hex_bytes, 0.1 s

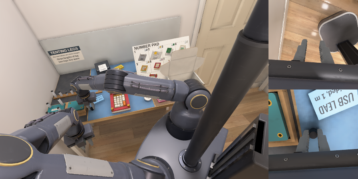R -360 715 560, 0 100 0, 98 0 19, 18. L -281 615 265, 0 100 0, 91 0 41, 27. Base. Camera 1590, -7 71 70, 100 10 0

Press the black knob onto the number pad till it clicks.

800800800800800800EB5800800800800800800C03800800800
